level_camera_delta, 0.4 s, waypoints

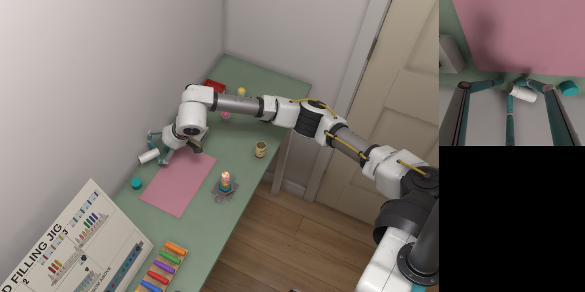R -199 1142 815, -44 87 24, -76 -22 -61, 32, tips 0 -27 199, 15 8 202, -22 6 197. Base. Camera 1161, 0 81 59, 100 0 0

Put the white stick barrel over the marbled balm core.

R500500500500500500483t500500500i489497499m521491492 B500500500
